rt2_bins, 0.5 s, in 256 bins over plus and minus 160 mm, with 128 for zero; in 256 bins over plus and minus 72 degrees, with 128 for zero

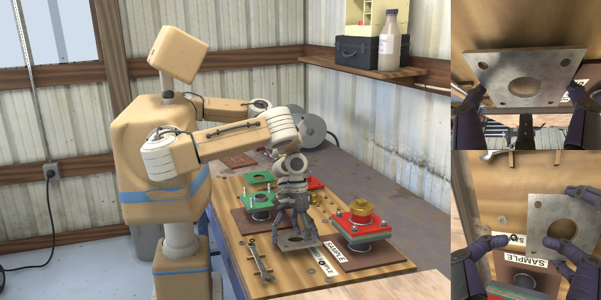R 394 -114 85, 3 -22 -97, -14 96 -23, 48, tips 0 -33 130, 0 32 130. L 386 -53 48, 6 -51 -86, 99 14 -2, 124, tips 0 70 146, 0 -70 147. Base. Camera 171 -1174 740, 1 95 -32, 100 -3 -7

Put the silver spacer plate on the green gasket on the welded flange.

0 109 91 163 133 128 164 158 128 128 128 128 128 128 119 147 179 130 129 128 35 128 128 128 128 127 128 128 128 128
